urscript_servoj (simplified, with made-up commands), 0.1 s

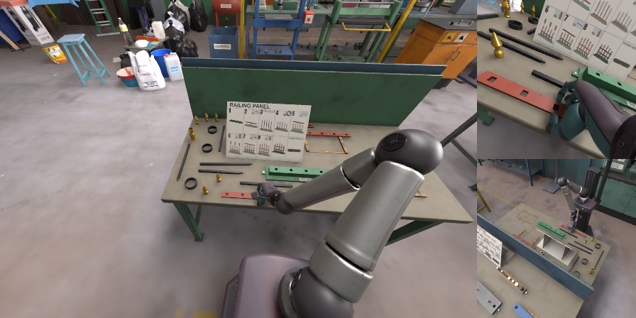R joints 27 55 40 133 12 -37 -23, 425 143 -5, -1 31 -95, 99 10 2, 14, tips 19 27 106, 20 67 108, 6 44 65, -9 41 58, -21 41 53. Torso joints 625. Base. Head 10 50. Camera 17 167 747, 64 12 -76, 18 -98 0
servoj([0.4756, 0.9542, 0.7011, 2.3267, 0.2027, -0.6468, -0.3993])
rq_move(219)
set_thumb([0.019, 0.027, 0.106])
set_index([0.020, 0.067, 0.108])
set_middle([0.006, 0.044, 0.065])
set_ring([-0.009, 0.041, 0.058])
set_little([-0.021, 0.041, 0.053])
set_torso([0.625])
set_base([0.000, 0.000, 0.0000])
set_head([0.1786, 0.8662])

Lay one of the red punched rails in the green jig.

servoj([0.4756, 0.9351, 0.7102, 2.3314, 0.2086, -0.6374, -0.3979])
rq_move(255)
set_thumb([0.019, 0.048, 0.096])
set_index([0.021, 0.045, 0.095])
set_middle([0.006, 0.045, 0.063])
set_ring([-0.010, 0.042, 0.056])
set_little([-0.021, 0.041, 0.052])
set_base([0.000, 0.000, 0.0001])
